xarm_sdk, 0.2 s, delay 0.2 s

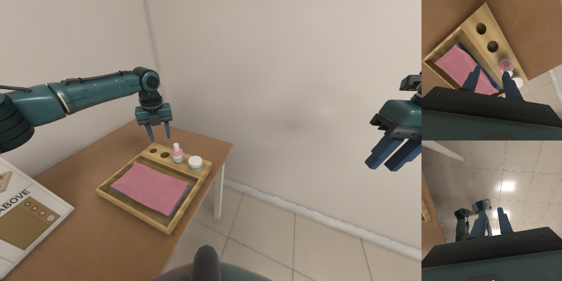R 321 -352 284, 0 1 -100, -18 -98 -1, 26. L 585 177 167, 4 1 -100, 27 -96 0, 49. Base. Camera 116 -2 505, 79 -2 -61, -2 -100 0
right.set_servo_cartesian([321.3, -351.8, 284.1, -179.5, 0.0, -10.1])
right.set_gripper_position(201)
left.set_servo_cartesian([585.3, 176.8, 167.4, 179.9, -2.6, 15.9])
left.set_gripper_position(375)
base.move(0.0, 0.0, 0.0)

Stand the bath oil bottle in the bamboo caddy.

right.set_servo_cartesian([321.2, -351.7, 284.3, -179.6, 0.0, -10.1])
left.set_servo_cartesian([576.1, 276.3, 188.2, 179.5, -6.9, 11.3])
left.set_gripper_position(413)
